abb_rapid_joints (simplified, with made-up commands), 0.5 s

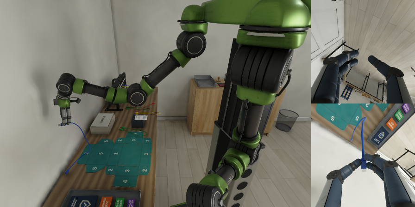R joints 4 42 69 -22 -84 -120, 756 -283 1190, 13 20 -97, -47 88 12, 6, tips 0 -12 145, 12 10 146, -12 13 147. L joints 33 -23 128 -28 -111 -35, 282 428 1050, 33 34 -88, -94 6 -33, 22, tips 0 20 146, 12 -19 147, -12 -19 147. Torso joints 835. Base. Camera 466 590 1706, -21 -86 -46, -97 25 -1
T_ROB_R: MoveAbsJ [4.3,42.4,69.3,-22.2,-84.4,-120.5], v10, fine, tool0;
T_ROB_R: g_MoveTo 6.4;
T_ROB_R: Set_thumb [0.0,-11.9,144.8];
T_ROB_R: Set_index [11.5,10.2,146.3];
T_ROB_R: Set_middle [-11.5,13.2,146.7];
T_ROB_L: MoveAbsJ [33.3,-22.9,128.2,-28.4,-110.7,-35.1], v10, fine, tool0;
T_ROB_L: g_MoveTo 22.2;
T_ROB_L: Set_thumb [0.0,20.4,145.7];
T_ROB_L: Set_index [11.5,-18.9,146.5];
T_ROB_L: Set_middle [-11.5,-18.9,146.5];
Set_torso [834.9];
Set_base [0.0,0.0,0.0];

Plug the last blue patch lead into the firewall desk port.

T_ROB_R: MoveAbsJ [11.4,34.3,98.4,-14.5,-101.7,-117.6], v300, fine, tool0;
T_ROB_R: g_MoveTo 0.0;
T_ROB_R: Set_thumb [0.0,1.8,138.8];
T_ROB_R: Set_index [11.5,0.1,141.9];
T_ROB_R: Set_middle [-11.5,1.0,141.9];
T_ROB_L: MoveAbsJ [33.3,-22.9,128.2,-28.4,-110.8,-35.1], v10, fine, tool0;
T_ROB_L: g_MoveTo 21.8;
T_ROB_L: Set_thumb [0.0,20.0,145.8];
T_ROB_L: Set_index [11.5,-18.7,146.8];
T_ROB_L: Set_middle [-11.5,-18.7,146.8];
Set_base [0.0,-0.1,0.0];
